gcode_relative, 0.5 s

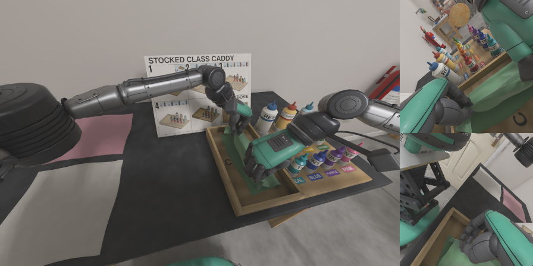R 331 -208 77, 1 -4 -100, -9 100 -4, 0, tips 16 41 123, 21 55 125, 4 55 124, -13 51 122, -28 53 109. L 499 -199 83, 0 -2 -100, -8 100 -2, 0, tips 14 -41 125, 22 -52 126, 4 -52 126, -13 -47 122, -28 -49 110. Base. Head -9 31. Camera 182 -14 400, 71 -13 -69, -15 -99 3

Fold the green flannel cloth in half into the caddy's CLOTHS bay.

T1 G91 G1 X0.7 Y-26.2 Z30.3 A-4.4 B-0.7 C0.0 S0.0
T2 G91 G1 X1.6 Y-24.4 Z35.8 A-7.1 B-1.0 C0.1 S0.0
